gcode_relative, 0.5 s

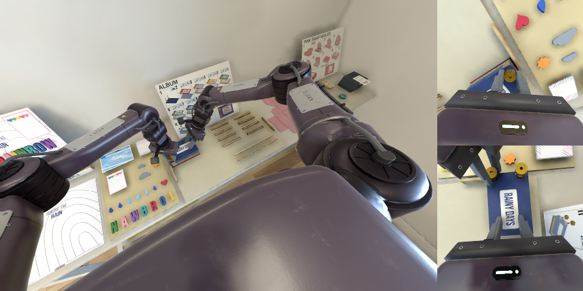R 540 -112 70, 0 50 -86, 100 0 1, 34. L 508 -3 73, 0 0 -100, 62 79 0, 25. Base. Head -31 58. Camera 115 -37 701, 45 -27 -85, -51 -86 0

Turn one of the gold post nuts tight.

T2 G91 G1 X0.1 Y-0.8 Z-0.4 A0.1 B0.0 C-18.1 S0.0
